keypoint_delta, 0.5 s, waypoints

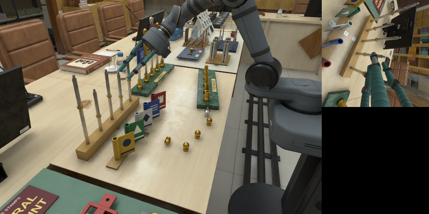R -130 341 824, -67 65 -37, -24 -66 -71, 42. Base. Camera 535, 0 52 86, 100 0 0

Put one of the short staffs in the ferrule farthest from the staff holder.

R458539479501500498501499498 B500500500
